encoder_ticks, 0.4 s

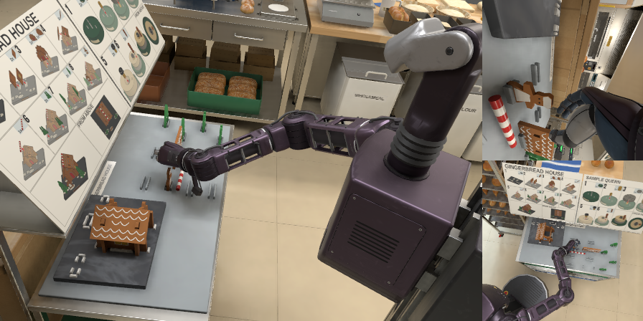R joints 60 29 -89 81 -8 -66 36, 644 -160 96, 49 -68 -54, 85 52 10, 28, tips 13 19 105, 20 60 105, 5 60 105, -8 34 56, -18 33 50. Torso joints 742. Base. Camera 46 547 855, 36 -69 -63, -84 -54 11
2732,2373,1036,2968,1961,1298,2453,28,13,19,105,20,60,105,5,60,105,-8,34,56,-18,33,50,742,0,0,2048

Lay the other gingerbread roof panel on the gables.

2732,2336,1021,2886,1983,1297,2406,28,13,19,105,20,60,105,5,60,105,-8,34,56,-18,33,50,742,0,0,2048
